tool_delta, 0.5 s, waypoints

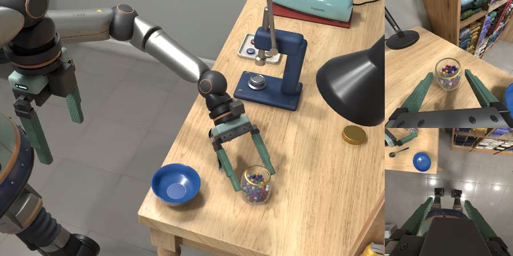R -197 466 445, 0 100 0, -33 0 -94, 80. L 140 745 580, 40 58 -71, -87 -1 -50, 80. Camera 792, 0 71 70, 100 0 0

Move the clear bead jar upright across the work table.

R500500500 L500500532500500500500
